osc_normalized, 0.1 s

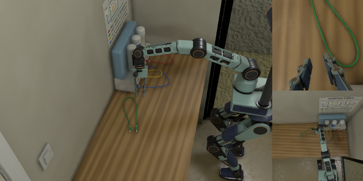R 671 197 76, -7 32 -95, 98 21 0, 30. Base. Camera 261 1495 1472, 23 -67 -71, -96 -26 -6

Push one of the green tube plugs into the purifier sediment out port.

[0.002, 0.028, -0.001, -0.009, 0.001, 0.027, 0.57, 0.000, 0.000, 0.000]
